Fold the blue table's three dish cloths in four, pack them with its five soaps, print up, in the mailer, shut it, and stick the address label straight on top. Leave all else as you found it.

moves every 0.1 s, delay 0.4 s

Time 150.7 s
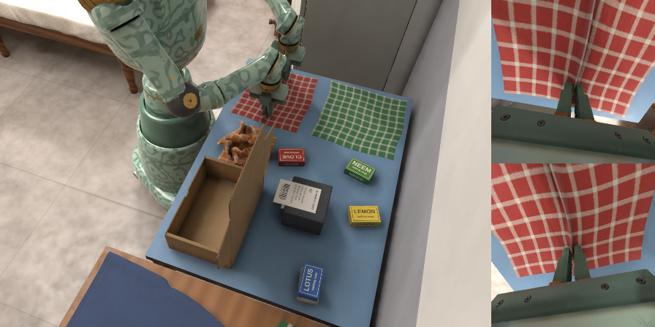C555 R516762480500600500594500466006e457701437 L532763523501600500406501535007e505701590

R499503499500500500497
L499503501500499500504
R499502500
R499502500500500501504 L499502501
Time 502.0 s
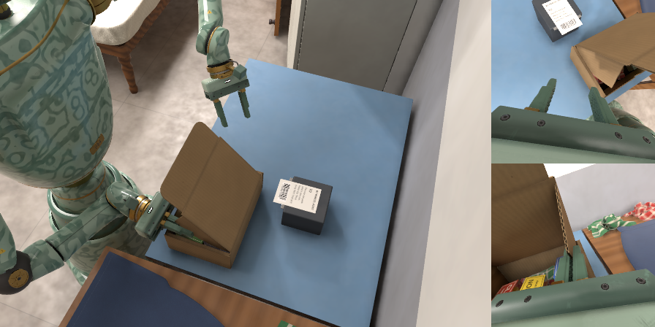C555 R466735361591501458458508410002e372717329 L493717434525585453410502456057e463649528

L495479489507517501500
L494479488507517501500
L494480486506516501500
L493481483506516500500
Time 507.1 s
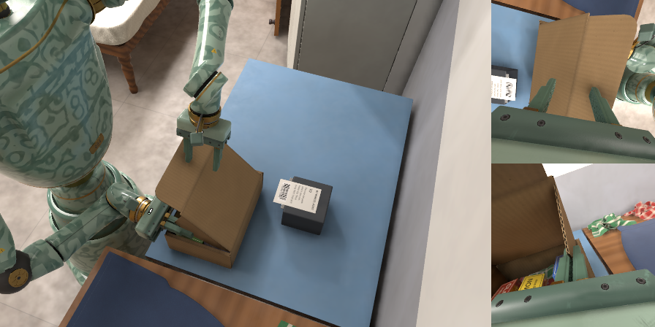C555 R466736361591501458459509409003e372717329 L473705390492597477406500534066e476635473

L496504502
R500498500 L496505502
L496506501
L497506501
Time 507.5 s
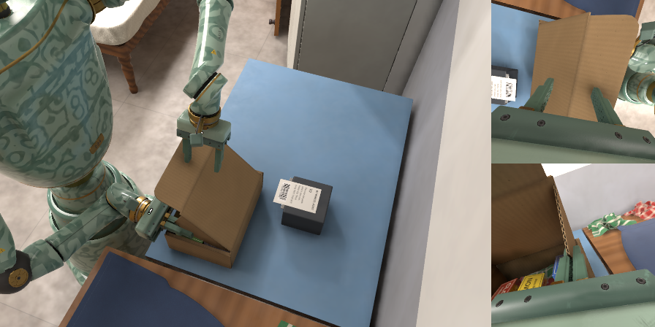C555 R466736361591501458459509409002e372717329 L473706390492597477406500535065e476635473

L497506501500500499500
L497506501
L497506500
L498506500
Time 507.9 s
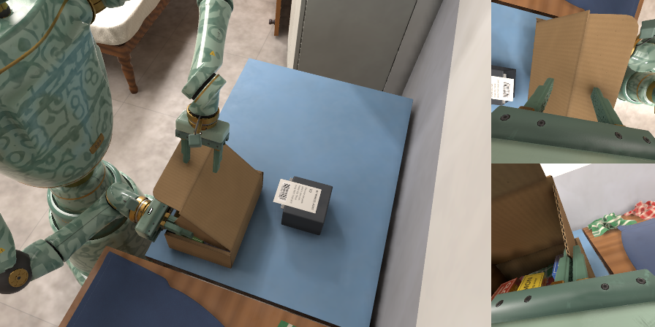C555 R466736361591501459459508409003e372717329 L472707391492597477406500535066e476636474

L498507500
L499507500
L500507500
L500507500
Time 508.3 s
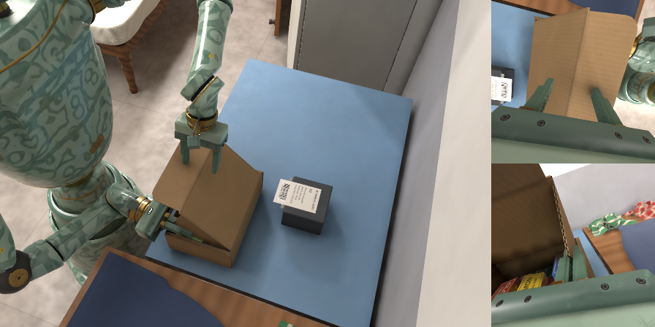C555 R466736361591501459459508409002e372717329 L471709391492597477406500535066e476636473

L501507500
L501507500
L501507499
L502507499
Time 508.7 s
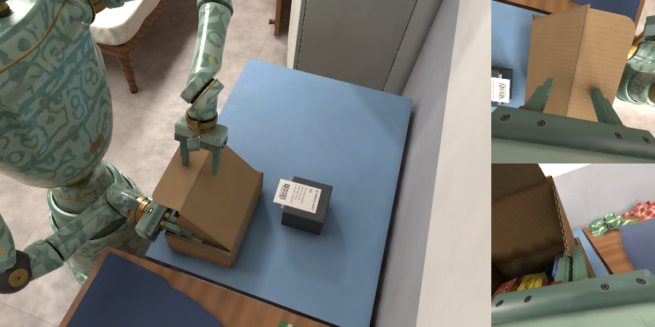C555 R466736361591501458459508409002e372717329 L471711391492597477406500535066e476638473

L502507499
L502507500
L503507500
L503507500
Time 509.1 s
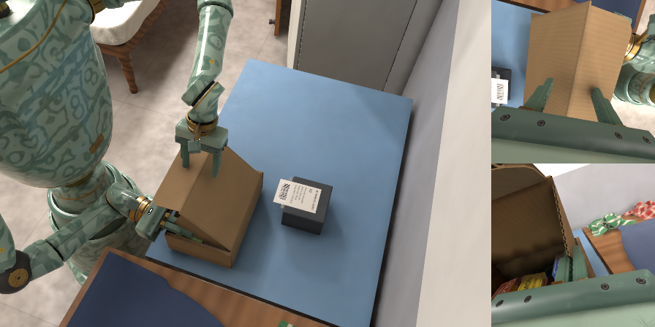C555 R466736361591501458458508409002e372717329 L471713391491597477406500535066e477639473

L503506499
L503506499
L503506499
L503506500
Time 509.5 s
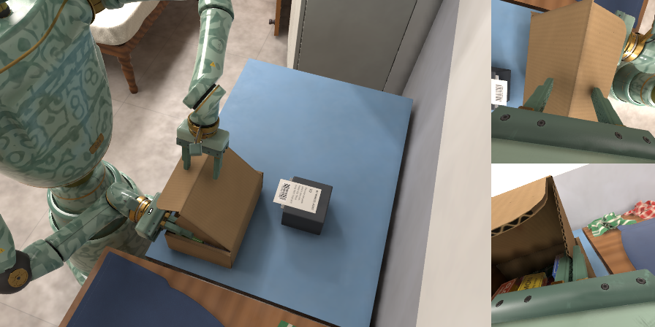C555 R466736361591502458459508409002e372717329 L472715391491597477406500535067e477640472

L503506500
L503506500
L503506499
L503506499
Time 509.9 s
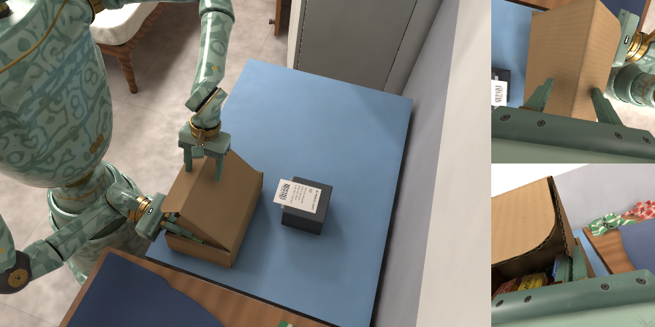C555 R466736361591502458458509409002e372717329 L473716390492597477406500535066e477642472

L503506499
L503506500
L503506500
L504505499
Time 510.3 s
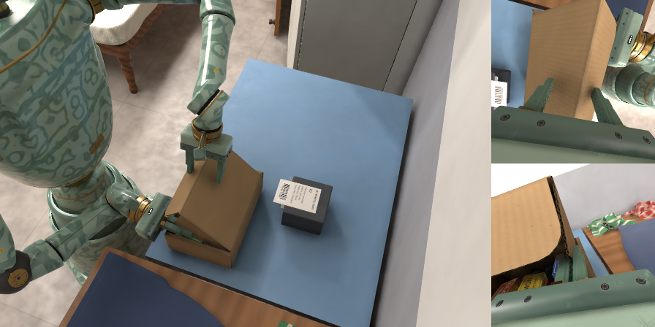C555 R466736361591501458459508409002e372717329 L474718390491597477406500535066e477643472

L504505499
L504504499
L503504500
hold
